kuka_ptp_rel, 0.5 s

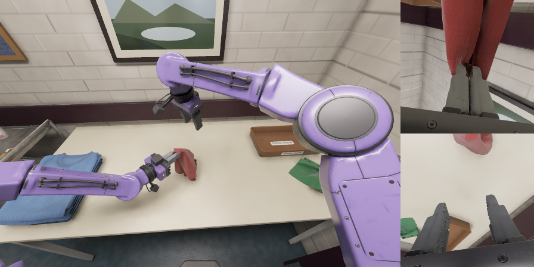R joints 129 -4 63 62 -22 -109 134, 549 27 358, 19 -18 -97, 69 72 0, 50. L joints 121 52 29 130 -59 48 -51, 517 101 213, 76 -63 -16, 64 77 0, 6. Torso joints 749. Base. Head 0 43. Camera 133 0 690, 73 0 -68, 0 -100 0

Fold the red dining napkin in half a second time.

R: PTP_REL {A1 -0.59, A2 14.00, A3 5.53, A4 13.68, A5 -9.16, A6 4.27, A7 -17.50}
L: PTP_REL {A1 9.48, A2 8.55, A3 -1.28, A4 -0.37, A5 -6.06, A6 -25.42, A7 17.46}
L: GRIP(0.0)
